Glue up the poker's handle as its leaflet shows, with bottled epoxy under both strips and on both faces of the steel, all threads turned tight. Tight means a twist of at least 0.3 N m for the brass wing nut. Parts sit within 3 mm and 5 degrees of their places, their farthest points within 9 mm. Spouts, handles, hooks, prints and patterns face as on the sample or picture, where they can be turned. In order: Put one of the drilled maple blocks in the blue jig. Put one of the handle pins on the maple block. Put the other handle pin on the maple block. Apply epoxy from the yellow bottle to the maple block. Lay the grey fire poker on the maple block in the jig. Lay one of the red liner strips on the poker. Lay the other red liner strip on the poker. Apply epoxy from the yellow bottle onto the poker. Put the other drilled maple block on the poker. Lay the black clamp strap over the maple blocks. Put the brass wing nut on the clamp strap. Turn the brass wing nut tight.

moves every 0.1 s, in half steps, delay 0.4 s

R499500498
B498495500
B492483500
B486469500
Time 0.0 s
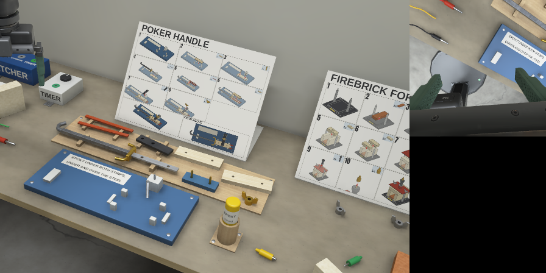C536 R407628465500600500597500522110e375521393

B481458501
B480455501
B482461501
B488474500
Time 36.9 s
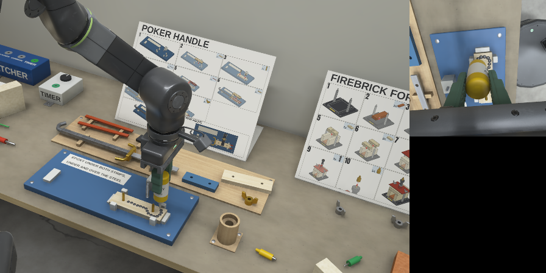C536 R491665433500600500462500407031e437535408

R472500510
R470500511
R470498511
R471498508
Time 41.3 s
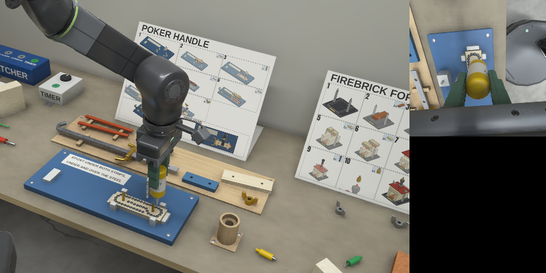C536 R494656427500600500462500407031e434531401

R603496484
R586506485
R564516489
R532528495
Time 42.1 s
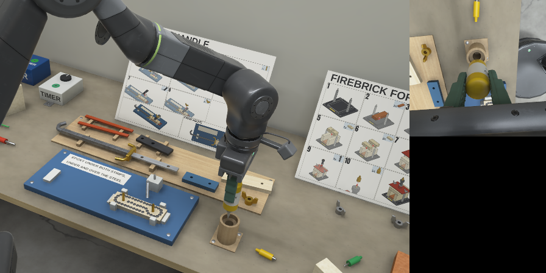C536 R531658420499600500462500407031e458545402

R497532499
R498518501
hold
hold
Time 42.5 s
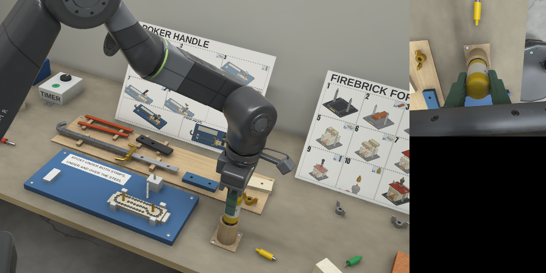C536 R531668420500600500462500407031e461549404

hold
R497500499500500500513
hold
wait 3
R498498501
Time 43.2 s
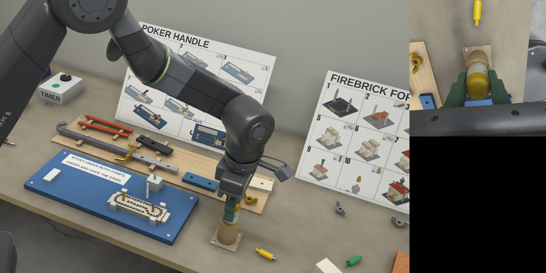C536 R531669420500600500462500407031e462550404

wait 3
R500480500
R498460501
R488438507
R475430518
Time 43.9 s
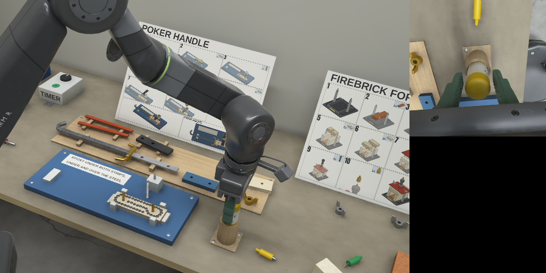C536 R531669420500600500462500407044e462550404

R453444541
R430468560
R419488570
R417496571
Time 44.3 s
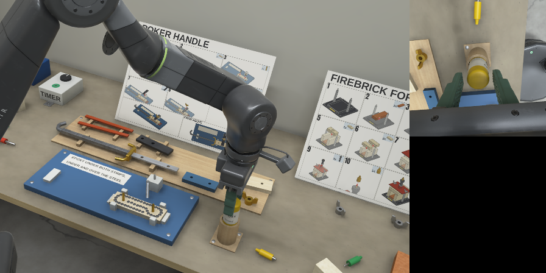C536 R529660421500600500462500407044e456544403

R417498571
R417500571
R417498571
R417498571
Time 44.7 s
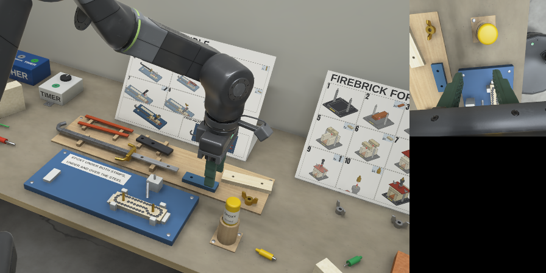C536 R515654434500600500462500407044e446539407

R417498569
R417500569
R417500569
R417498571
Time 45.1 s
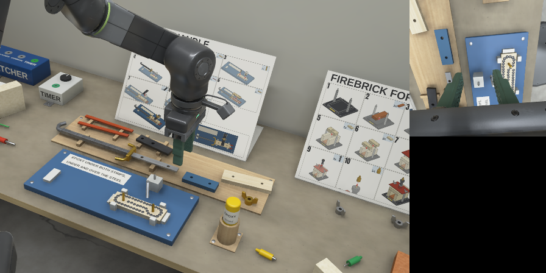C536 R498654450500600500462500407044e436537413

R419498570
R419500570
R419508568
R422520565
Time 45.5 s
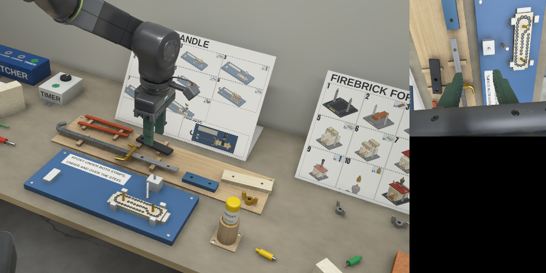C536 R479654467500600500462500407044e427536418

R433544555
R449570542
R471584526
R486582509
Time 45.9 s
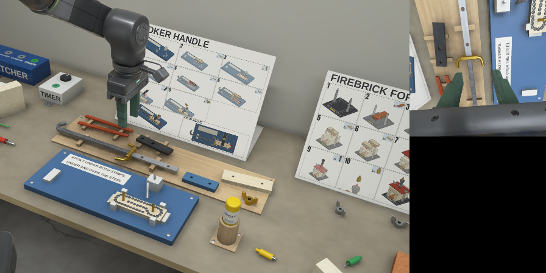C536 R464655480500600500462500407044e420538426

R494562500
R497540499
R499520498
hold
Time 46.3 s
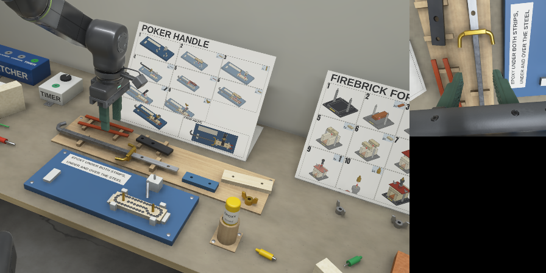C536 R455671489500600499462499407044e419546437

hold
hold
hold
hold
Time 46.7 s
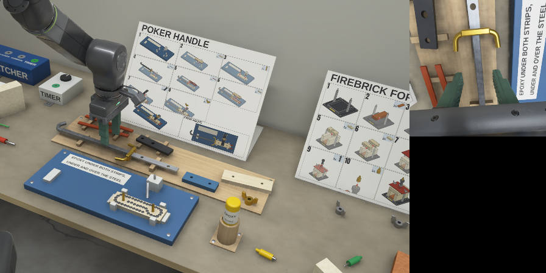C536 R455679489500600500462500407044e420549440

R499496496
hold
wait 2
R497510499500500500482
R497520497
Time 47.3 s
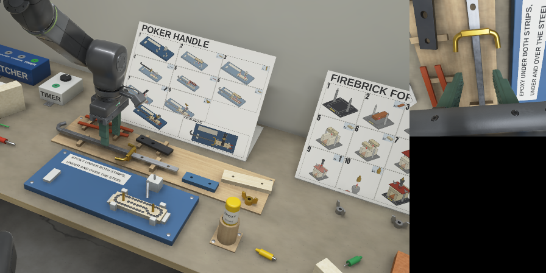C536 R455678489500600500462500407044e420549440

R499528496
R499528496
R499524498
R497518499
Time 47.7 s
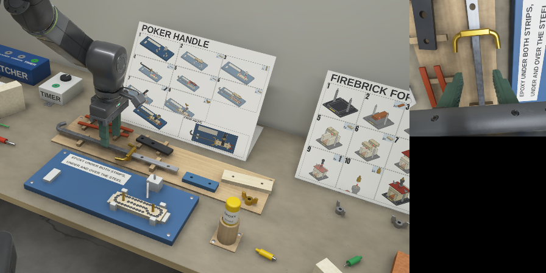C536 R455681489500600500462500407031e421550441

R497510499
hold
hold
R499498498502500499474
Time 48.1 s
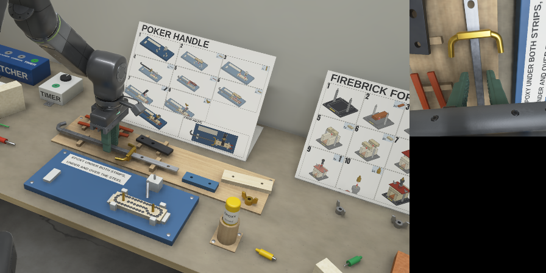C536 R455686489500600500462500407026e422553444

hold
hold
hold
R499498498
hold
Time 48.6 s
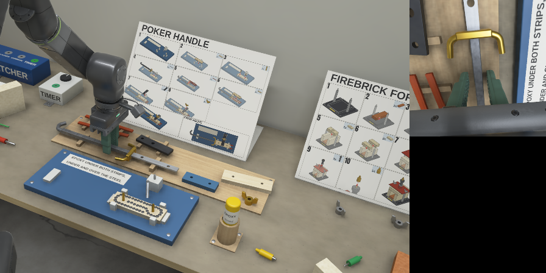C536 R455687489500600500462500407026e422553444

R499494498
R499482498
R499464496
R498444488500500500500
R495428476
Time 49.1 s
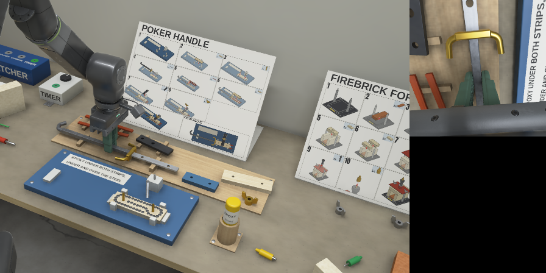C536 R455687489500600500462500407011e422553444

R492432450
R489446423
R486468405
R484486399
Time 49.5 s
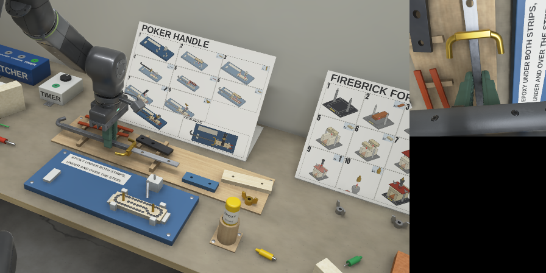C536 R455679487500600500462500407011e420547438

R484498397
R485502401
R486510409
R487520424
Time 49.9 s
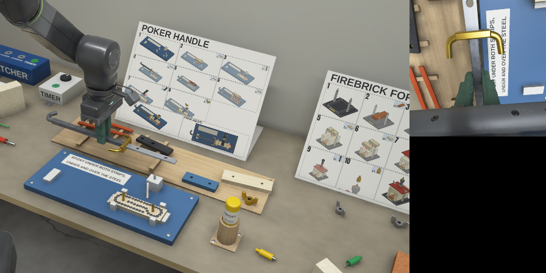C536 R452670471500600500462500407011e417537425

R491526452
R496524478
R498514494
hold
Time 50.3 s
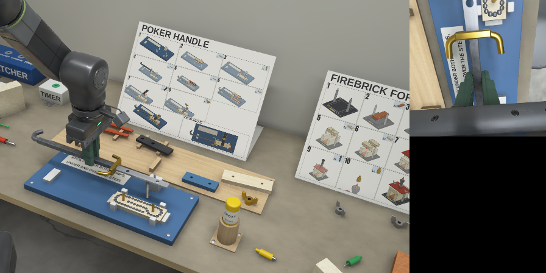C536 R449672451500600500462500407011e417533418

hold
hold
R499508498
R499518498
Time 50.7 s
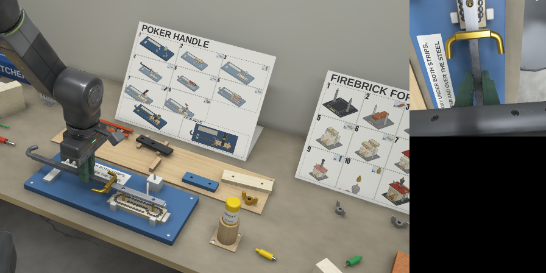C536 R449677447500600500462500407011e418535420

R497522499
R497520499
R497520499
R499518498
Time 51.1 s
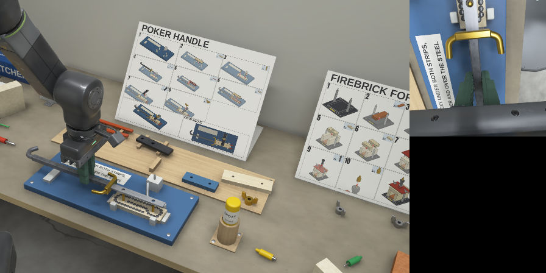C536 R449679447500600500462500407011e419536422

R499510498
hold
hold
R497500499500500500510
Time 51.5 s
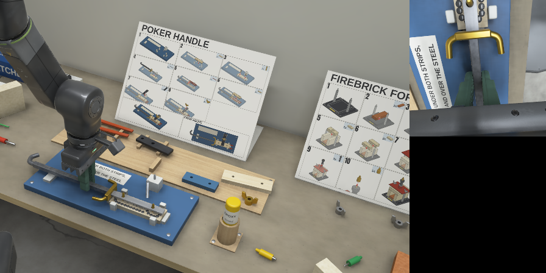C536 R449684447500600500462500407011e421539427

R497500499500500500507
hold
hold
hold
hold
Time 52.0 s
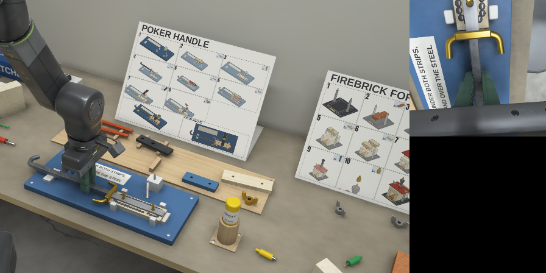C536 R449684447500600500462500407020e422539427

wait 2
R499482498
R499466503500498500500
R493458522500488500500
R486462543500476500500
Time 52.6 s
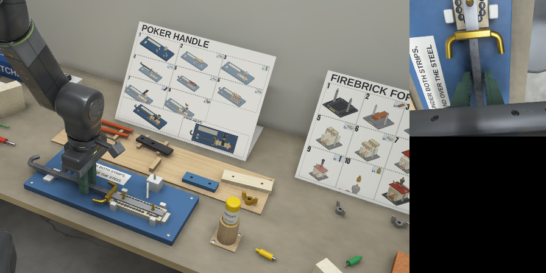C536 R449685447500600500462500407018e422539427

R481472558500470500500
R479484565500466500500
R479494570500464500500
R479498570500464500500
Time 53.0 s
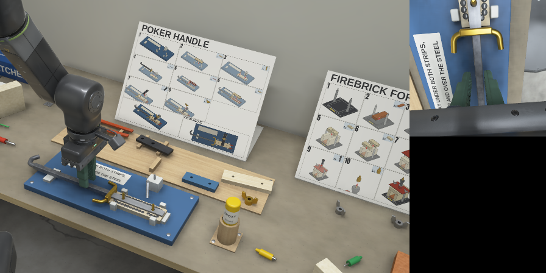C536 R448678450500600500468500405018e418536423

R479498570500464500500
R479498570502464499500
R479498570502464499500
R480500567500464500500
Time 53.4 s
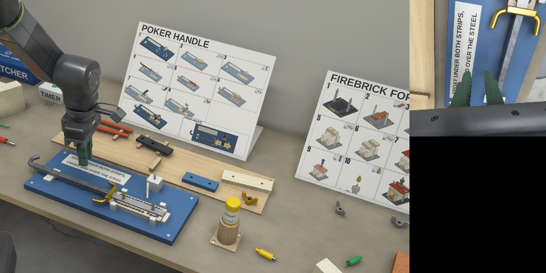C536 R444675465500600500493500400018e414538428

R480500567500464500500
R480500567501464502500
R479498570503464501500
R479498570502464499500
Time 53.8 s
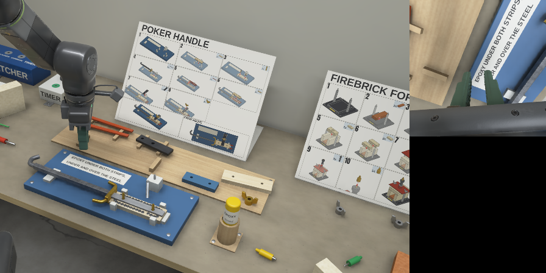C536 R440675480500600500519500402018e411542434

R480498567500464500500
R480502567500464500500
R480510567500464500500
R480516563502466499500
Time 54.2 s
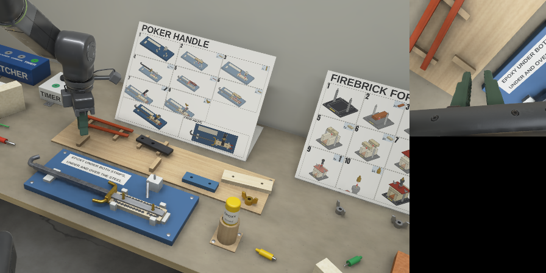C536 R436675495500600500545500410018e408547441

R486522543502476499500
R493522522503482501500
R496514508501466502500
R498504501500442500500
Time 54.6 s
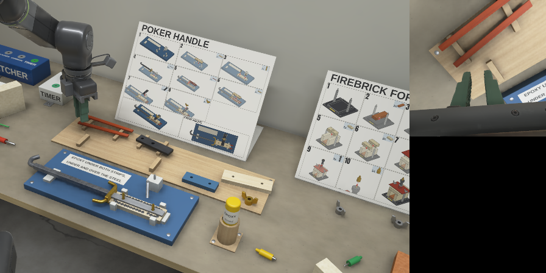C536 R432677510500600499567499426018e406555449

R499498498500420500500
R499498496500406500500
R499498498502400499500
R499498498502398499500
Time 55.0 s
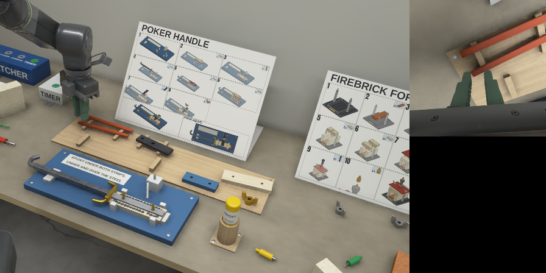C536 R431681515500600500582500443018e406558452

R499498498500398500500
R499498498500398500500
R499498498500398500500
R499498496500400500500
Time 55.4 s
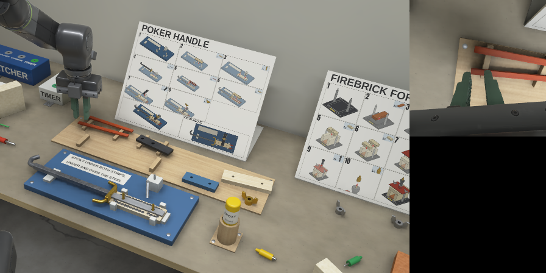C536 R431681515500600500600500508018e406558452

R499498496500410500500
R499498498500426500500
R499498498502456499500
hold
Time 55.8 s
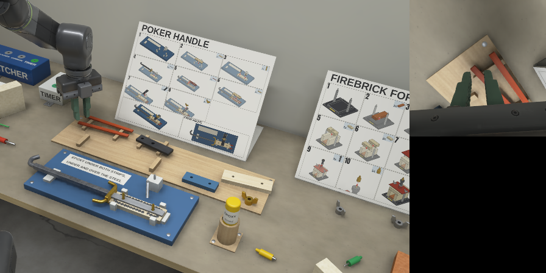C536 R431681514500600500568500574018e406558452

hold
hold
R517498494500512500500
R534496488500526500500
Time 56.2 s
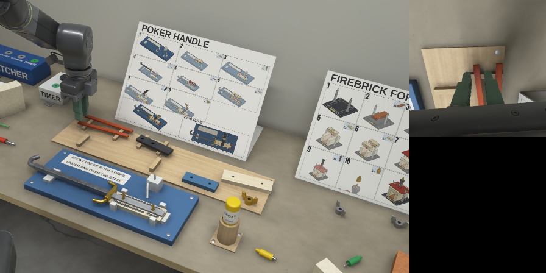C536 R431681514500600500530500596018e406558452

R549494482500534500500
R553494481500536500500
R555494482500538500500
R553494483500540500500
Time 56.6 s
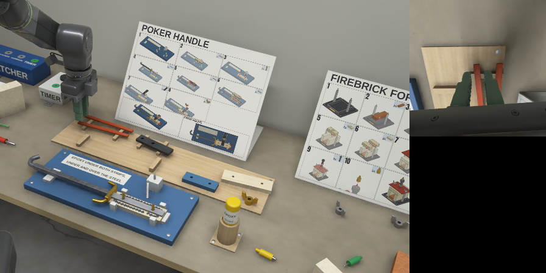C536 R434681513500600500538500592018e408557452

R555494482500540500500
R554494480500538500500
R554496480499538498500
R553500481499538498500
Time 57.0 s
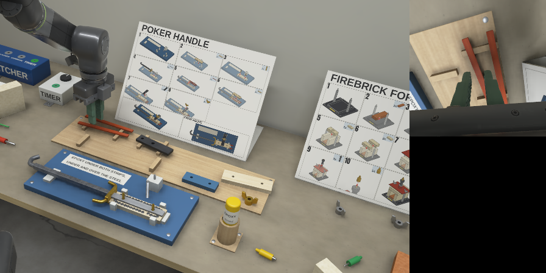C536 R444680510500600500559500581018e415557450

R545506483500532500500
R532508488500528500500
R517506494500542500500
R505500496500560500500
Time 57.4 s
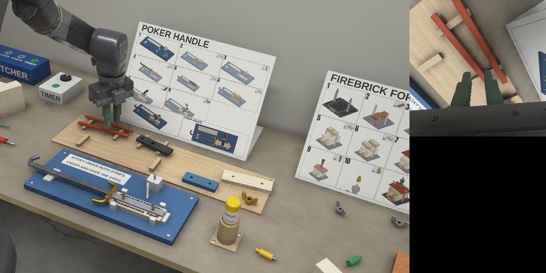C536 R456679506500600500580500561018e421557448

R499498498500580500500
R499498498499594498500
R497498499499600498500
R497498497500602500500
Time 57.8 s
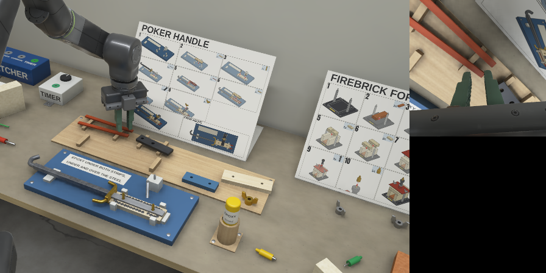C536 R462681504499600500594501535018e424559448

R499498496500602500500
R499498498500600500500
R499498498502600499500
R499498498502602499500
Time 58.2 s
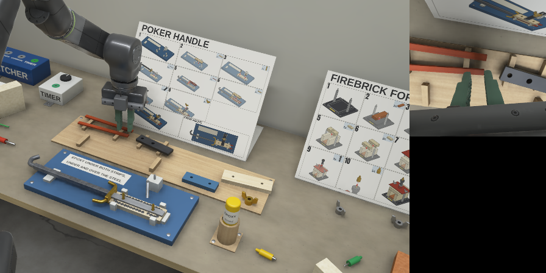C536 R462681504500600500595500468018e424559448

R499498498500602500500
R497498499500600500500
R497498499500588500500
R499498498500572500500
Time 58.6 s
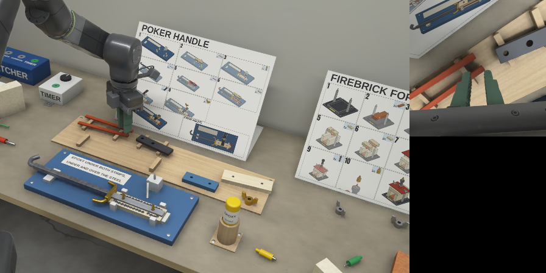C536 R462681504500600500540500408018e424558448

R499498498500544500500
hold
hold
hold
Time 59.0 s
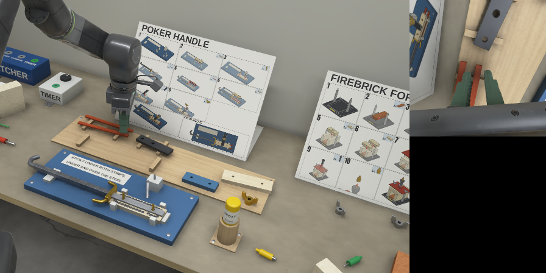C536 R462681504500600500483500402018e424559448

R482496502500488500500
R462496507500474500500
R449494512502466499500
R445494514502462499500
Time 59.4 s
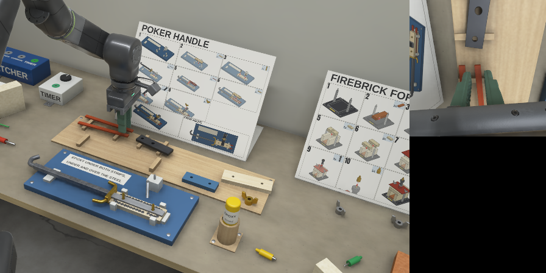C536 R462681504500600500470500405018e424559448

R443494514500462500500
R443494514500462500500
R442494515500460500500
R442494515500460500500
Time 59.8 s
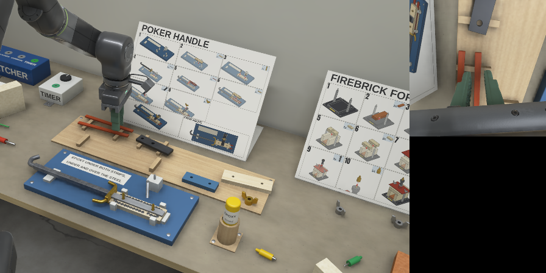C536 R454680507500600500488500401018e418557449

R443496514500462500500
R446498516501464502500
R454504513501468502500
R465508509500472500500
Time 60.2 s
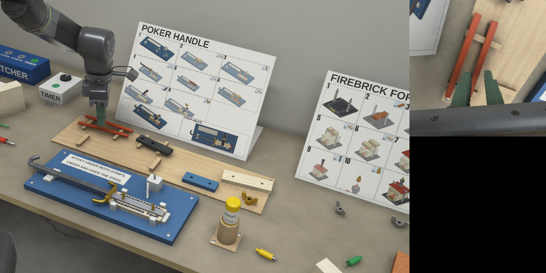C536 R442679510500600500518500402018e411557450

R480506503500458500500
R493502498500438500500
R499500498500420500500
R499498498500406500500
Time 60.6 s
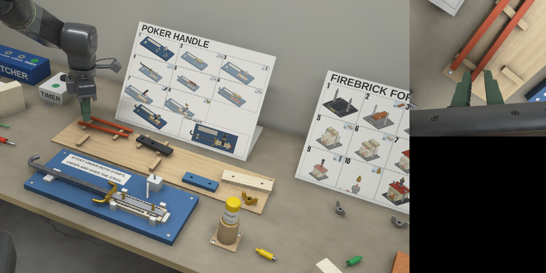C536 R432680514500600500542500409018e406557452

R499498498500400500500
R499498498500400500500
R499498498500400500500
R499498498500398500500
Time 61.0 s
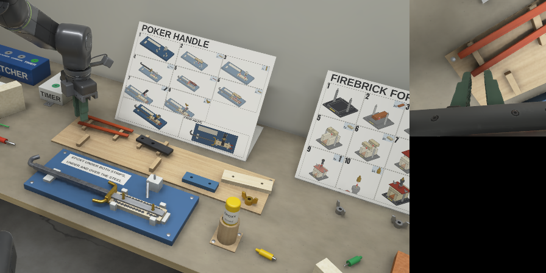C536 R430681514500600500580500439018e406558452

R499498496500398500500
R499498496500398500500
R499498498500398500500
R499498498500402500500
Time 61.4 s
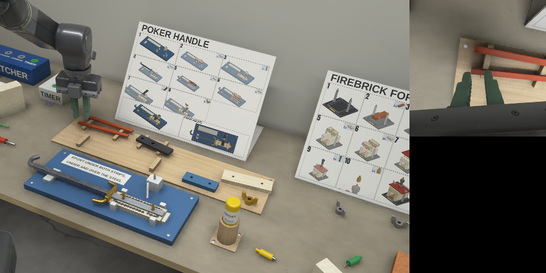C536 R430681514500600500600500509018e406558452

R499498498500412500500
R499498498502426499500
R497498499502456499500
hold
